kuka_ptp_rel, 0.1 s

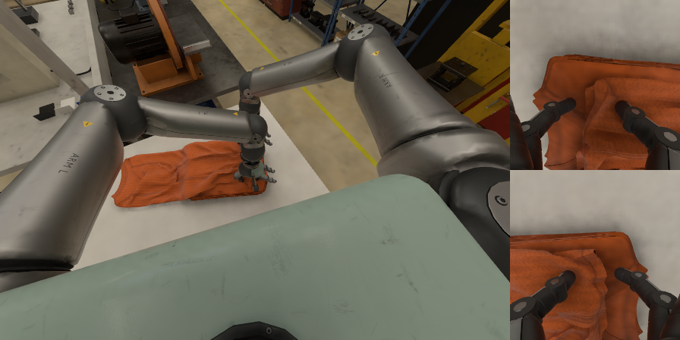R joints 89 21 -119 83 -57 1 -108, 574 -123 80, 5 6 -100, -17 -98 -6, 45, tips 0 -32 145, 23 103 129, 0 31 147, -23 103 129. L joints 84 -8 -114 90 -70 -6 89, 393 -82 78, 2 5 -100, 17 98 6, 45, tips 0 33 145, 23 -100 132, 0 -30 146, -23 -101 130. Torso joints 853. Base. Camera 116 -20 738, 42 -13 -90, -29 -96 0

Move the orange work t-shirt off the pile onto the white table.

R: PTP_REL {A1 -0.08, A2 0.06, A3 0.02, A4 -0.10, A5 0.17, A6 0.06, A7 -0.17}
R: GRIP(46.1)
L: PTP_REL {A1 -0.05, A2 -0.04, A3 -0.03, A4 -0.13, A5 0.03, A6 0.02, A7 -0.08}
L: GRIP(45.7)
